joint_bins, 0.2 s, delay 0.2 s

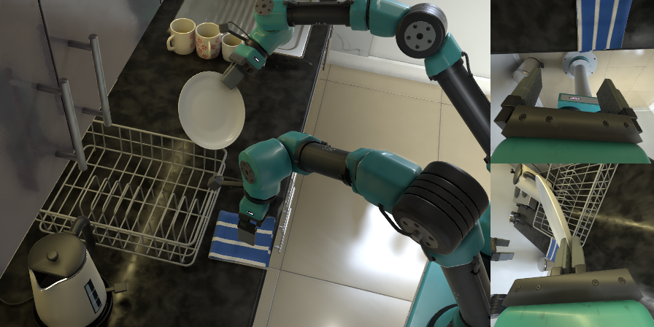R joints -5 44 63 40 56 -51, 788 -127 254, 32 79 -53, 65 -58 -49, 5. L joints -16 20 112 -23 56 31, 535 213 223, 0 0 -100, 0 -100 0, 94. Camera 253 957 1325, 26 -60 -75, -89 -45 5

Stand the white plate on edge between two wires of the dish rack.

114 135 114 116 130 110 0 128 128 128 128 128 128 255
